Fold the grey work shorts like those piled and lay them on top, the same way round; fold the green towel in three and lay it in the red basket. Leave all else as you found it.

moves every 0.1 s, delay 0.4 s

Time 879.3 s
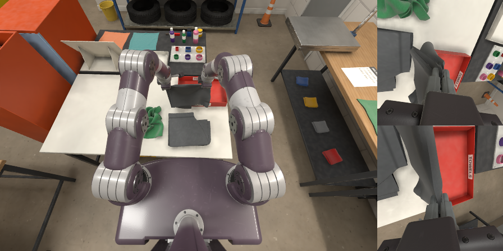C563 R525685412496591540496460591008e535584337 L470685409499592540496460592007e464580337 E500563

hold
hold
R500498498
hold
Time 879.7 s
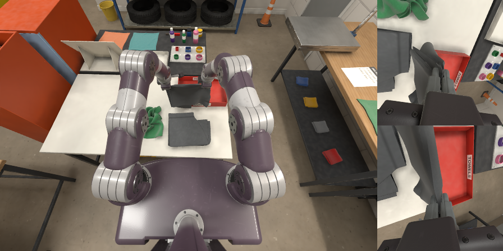C563 R525685412496591540496459591008e535585337 L470685410499591540496460591007e464580338 E500563

hold
hold
hold
hold
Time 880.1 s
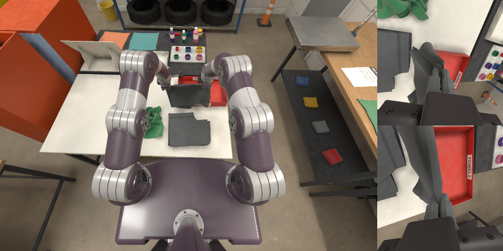C563 R525685412496591540496460591008e535584337 L470685409499591540496460591007e464580337 E500563

hold
hold
hold
hold
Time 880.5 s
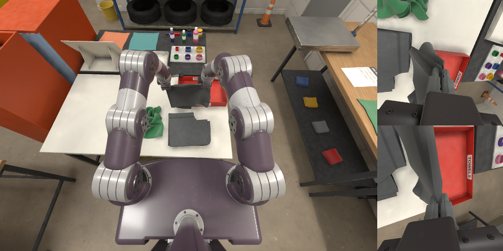C563 R525685412496591540496460591008e535584337 L470685410499591540496460591007e464580338 E500563

hold
hold
hold
hold
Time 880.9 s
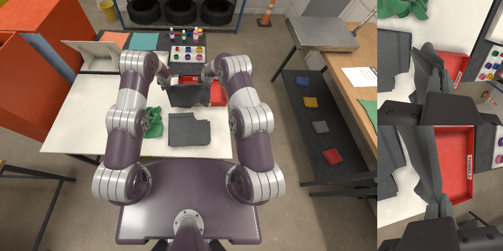C563 R525685412496591540496460591008e535584337 L470685410499591540496460591007e464580338 E500563

hold
hold
hold
hold
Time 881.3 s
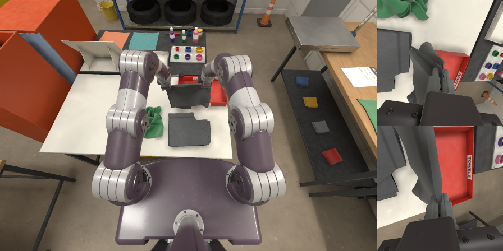C563 R525685412496591540496460591008e535584337 L470685410499591540496460591007e464580338 E500563

hold
hold
hold
hold
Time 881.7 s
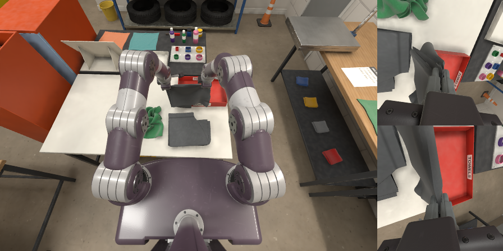C563 R525685412496591540496460591008e535584337 L470685410499591540496460591007e464580338 E500563

hold
hold
hold
hold
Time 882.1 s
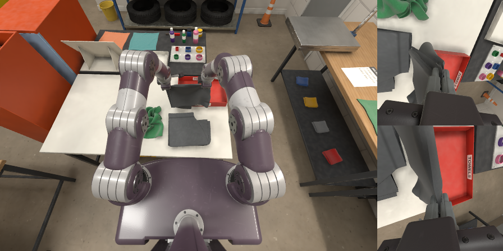C563 R525685412496591540496460591008e535584337 L470685410499591540496460591007e464580338 E500563

hold
hold
hold
hold
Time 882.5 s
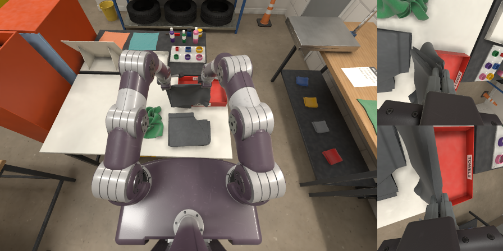C563 R525685412496591540496460591008e535584337 L470685410499591540496460591007e464580338 E500563

R501499499500500501500 L500499499501500499500
L501499499501500497500
R501500500500500502500 L501500499500501496500
R500500500501500502500 L500500499501501496500
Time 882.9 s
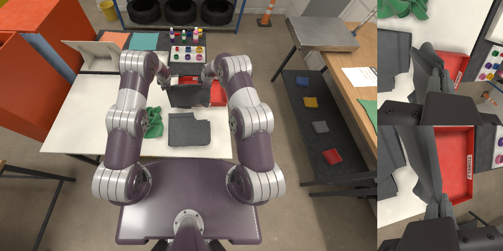C563 R525685412496591540496460591008e535584337 L470685410499591540496460591007e464580338 E500563

R500501499504500501500 L500501499504500497500
R500501499507500501500 L499501499507500499500
R500502498508500501500 L499502499508500499500
R500501498509500502500 L503502499509500498500
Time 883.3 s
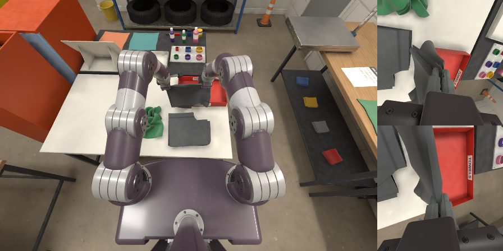C563 R525685412494591540497460591008e536585337 L470685410503591541495459591007e462581338 E500563

R500501501509500502500e501507495 L502502499509500499500e500503502
R501502501508500501500e503517486 L500502498508500500500e500503501
R500501499508500501500e504523478 L499501498507499500500e501503501
R500501496507500501500e504524477 L500501498507500500500e501502502
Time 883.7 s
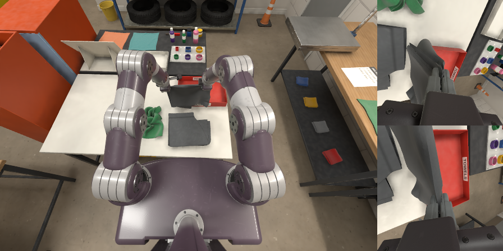C563 R525686412492586550498450586008e536584337 L470686410506586550494450586007e462580338 E500563

R501503496508500501500 L500501499509500499500
R501504497510500501500 L500503499511500499500
R500505498510499502500 L500504499510500499500
R500503498509499502500 L500503499509500499500
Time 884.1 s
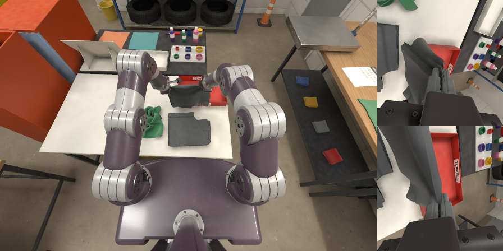C563 R525687413491580559499440580008e537591329 L470687410506580559493441581007e462581338 E500563

R500503498506500501500 L500503499507500499500
R500504498 L500504498
R500507497 L500507498
R501508498 L500508499
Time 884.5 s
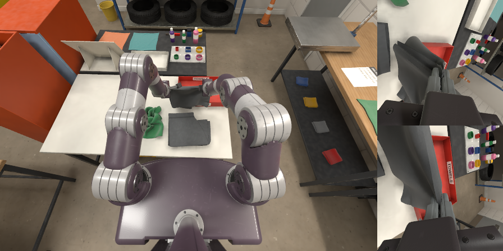C563 R525690413489571569500430572008e538596326 L470689410507571570492431572007e462584339 E500563

R501511498 L500510498
R500512497 L500512497
R500511496 L500511496
R501509495 L500509495
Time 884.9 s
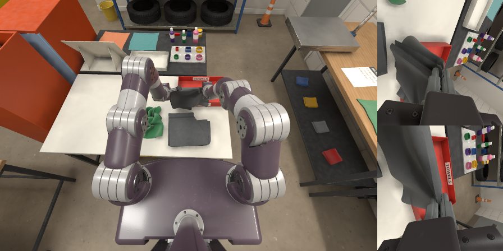C563 R525692412489570571500429570008e538599326 L470693410507569572492429570007e462588340 E500563

R501508494 L500508494
R501508494 L500508494
R501514491 L500514491
R501522487 L501522488
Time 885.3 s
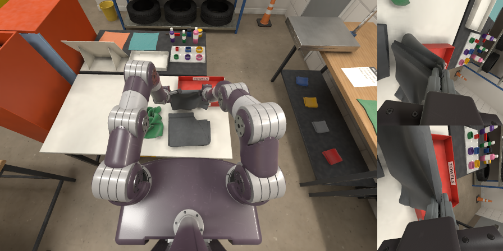C563 R525698411489570571500429570008e538603327 L470698409507569572492429570007e462592341 E500563

R501525483501500501500 L501524484501500499500
R501522480 L501523480
R501516477 L501517477500500499500
R501511475 L501510475
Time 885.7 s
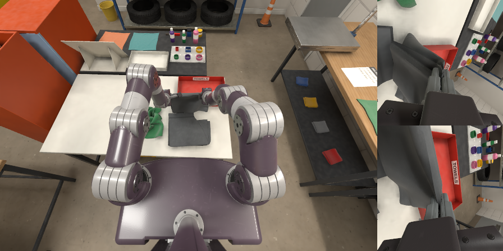C563 R525705408489570571500429570008e538607327 L470705406507569572492429570007e463598342 E500563

R502507474 L501507474
R502505474 L501506475500500499500
R502504477500500501500 L501505476
R501504479 L501504478
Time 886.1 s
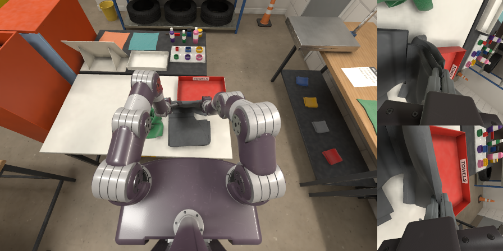C563 R526713399488569571500428570008e537611324 L470712396508569572491429570007e464603342 E500563

R501503481 L501503481501501499500
R501502483500499500500 L501502483
R501500489 L500501489
Re504509480 Le500500492
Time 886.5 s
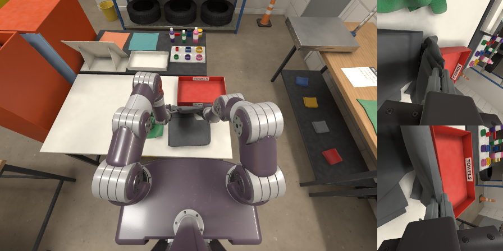C563 R526715389488569571501428570008e537610322 L471715387509569571491429570007e465605342 E500563

Le498499492
hold
R500499499
hold
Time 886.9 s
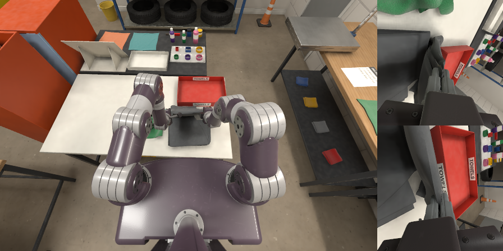C563 R526716385487570571500429570008e538611318 L471716382510569572491429570007e465606342 E500563

hold
hold
hold
hold
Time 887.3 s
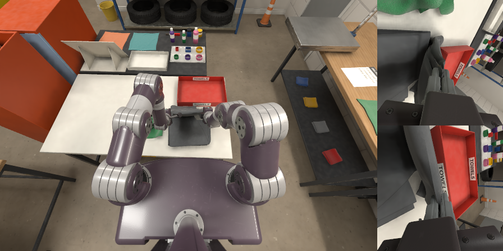C563 R526716385487570571500429570008e538612316 L471716382510569572491429570007e465606342 E500563

R501499493 L500499493
R501500488e498497500 L500499488e501501499
R501500484501501500500 L500500484499500500500
R501501482 L501501482
R501502479 L501502479
R501503478 L501502478
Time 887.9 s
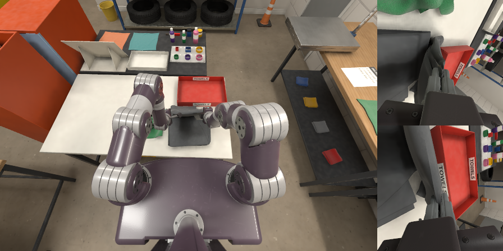C563 R527716383487570571500429570008e538611316 L471716380510569572491429570007e466606341 E500563

R501504478 L501503478501499501500
R501505478500501499500 L501505478
R501506479 L501507479
R501508481 L501508480
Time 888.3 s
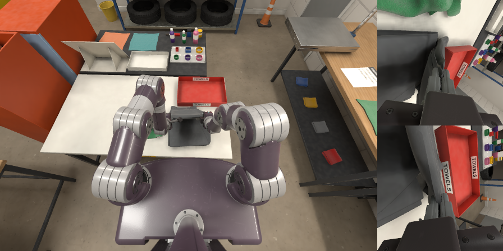C563 R527718376488569571501428570008e538611313 L471718373510570571491430571007e467608341 E500563

R501508483 L501508483
R501507486 L501507486
R501504491 L500504491
hold
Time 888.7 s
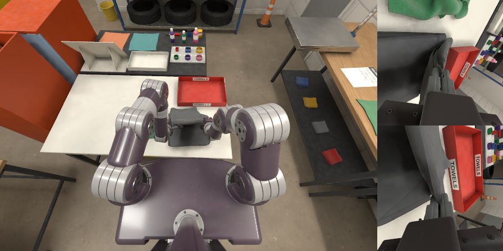C563 R527720367489570571501429570008e536613311 L472720364509570571491429570007e471613340 E500563

hold
hold
hold
hold
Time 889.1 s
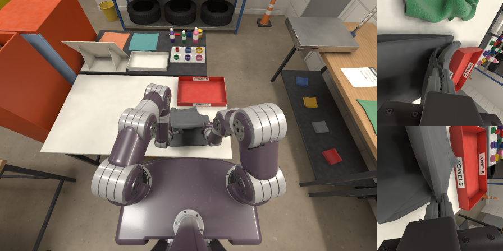C563 R527723362489570571501429570008e536615310 L472723360509570571491429570007e472617339 E500563

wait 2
R499503495 L500503495500500501500
R499507492e497506503 L499507492
R499510489500500499500e496508505 L499510489499499501500
R499511487e495509506 L499512487499499501500e504506497
R499513485499499499500 L499514485
R499514485 L499515484500500501500
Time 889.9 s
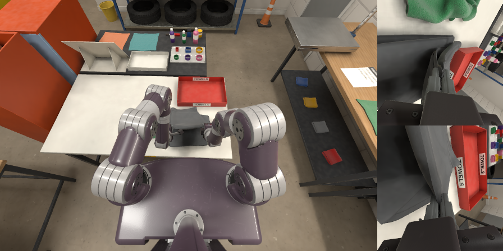C563 R527725361489570571501429570008e535616311 L472724358508570571492429570007e472618339 E500563

R499515484500500500500e493516505 L499516483e503511495
R499516483 L499516483500499501500
R499517483 L499516484501499501500
R499516484 L500516484
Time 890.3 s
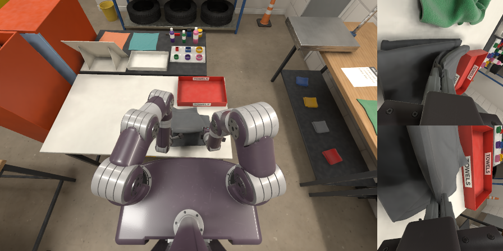C563 R527730355489571570499429571008e533620312 L471730353507571570493430571007e475624336 E500563

R500514486500500499500 L500515486501500501500
R500513487 L500513487
R500511489 L500511489500499501500
R500509491 L500509491
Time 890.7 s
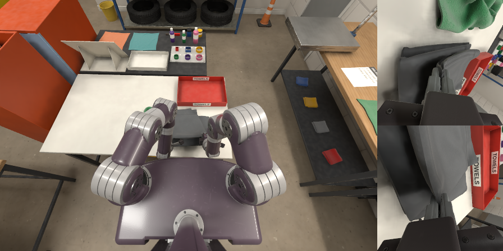C563 R526737349490570570500429571008e531627312 L471737346505571570493430571007e477633332 E500563

R500504494 L500504494
hold
hold
hold
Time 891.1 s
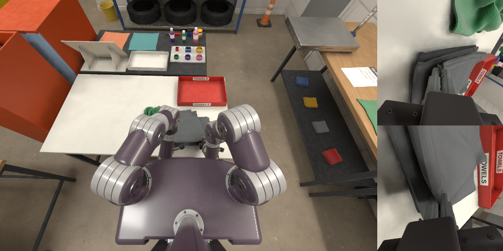C563 R526742345490571570499429571008e529633309 L471743342504571571494430571007e480639328 E500563

hold
hold
R499500499
hold
L500500499
Le500502504
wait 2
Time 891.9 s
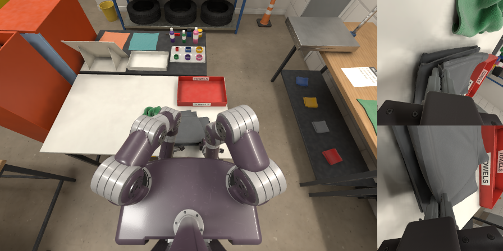C563 R526743344490571570499430571008e529633309 L471743342504571571494430571007e480639328 E500563

R500501498501501500500 L500501498
R501503496 L501503496500501500500
R501504495 L501503495
R501503496500500499519 L500503496500500499519
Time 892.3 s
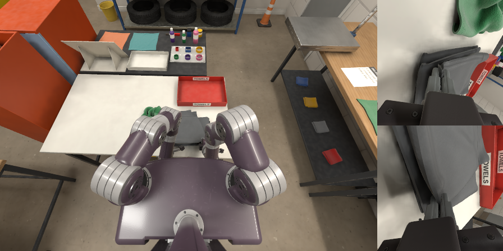C563 R526743344490571570499430571008e529633309 L471743342504571571494430571007e481639328 E500563

R500499499 L500499499
R500496501 L500496501500500500500
L500498502
R500498500 L500498501
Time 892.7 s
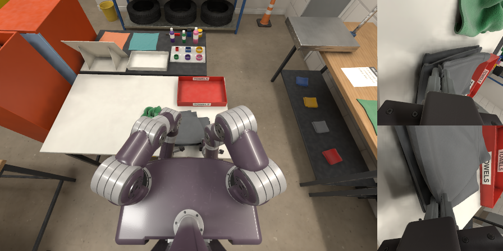C563 R526744344491570571500429570008e529635308 L471744341504571571494430571007e481641328 E500563

R500497496 L500498496
R500497492 L500498492499500500500
R500496489499500501500 L501496489
R500495488 L501495488
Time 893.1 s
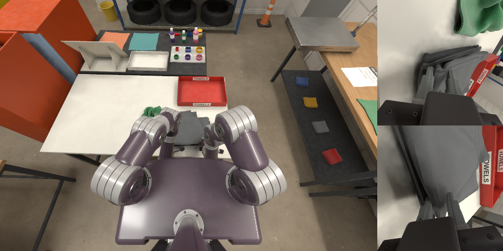C563 R526744344491570571499429571027e529634309 L471743341504571571494430571026e480640328 E500563

R501493488498500500500 L501493488499501499500
R501492487497500500500 L501491487497501499500
R500489488496500500500 L500489488496500499500
R500486489495499501503e497482508 L500486489495500499504e502493501
